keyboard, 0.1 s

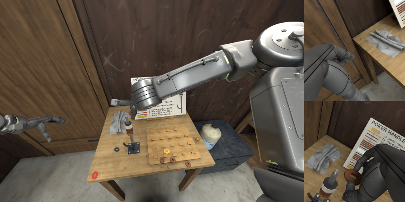R -84 319 312, -26 96 -1, -12 -3 99, 12, tips 14 21 91, 15 55 92, 6 37 56, -8 35 50, -18 34 45. L -457 419 296, 34 94 -2, -5 0 -100, 81, tips 13 10 103, 18 -89 104, 3 -90 105, -11 -90 102, -24 -88 86. Base. Camera 621, 0 62 78, 100 0 0

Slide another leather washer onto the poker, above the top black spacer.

R> a2 f1 x4
